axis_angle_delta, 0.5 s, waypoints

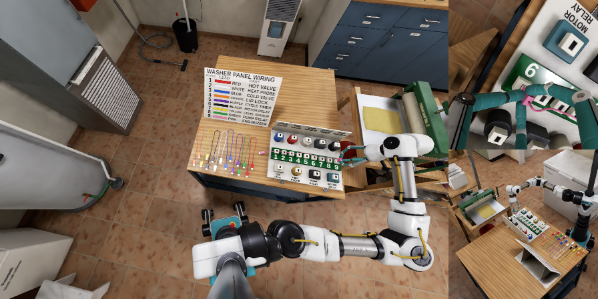R 335 -702 69, 13 16 -98, 32 93 20, 6, tips 0 -4 198, 11 3 199, -12 3 199. Base. Head -11 69. Camera 213 -20 886, 35 -6 -93, -19 -98 -1

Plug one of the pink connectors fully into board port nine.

position: -0.1 -0.2 -0.9; rotation: -0.73 0.68 0.01 0.8; gripper: 0.2; thumb: 0.0 0.4 -0.1; index: -2.2 -0.7 -0.9; middle: 2.2 -0.8 -0.9
base: 0.0 0.0 0.0
